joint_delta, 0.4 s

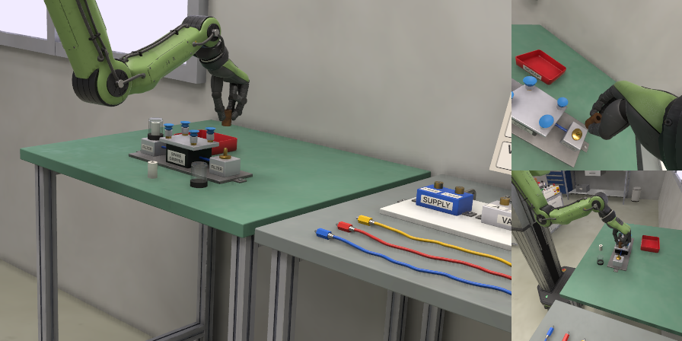R joints 18 2 95 -75 3, 578 -170 990, 1 0 -100, 100 -5 1, 13, tips 15 32 124, 24 61 126, 6 59 126, -10 43 56. Torso joints 871. Base. Camera -875 -1444 1354, 75 61 -25, 64 -77 4

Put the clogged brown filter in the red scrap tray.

R490499520493500487t501520493i498489496m500491496r500500500 B563504574
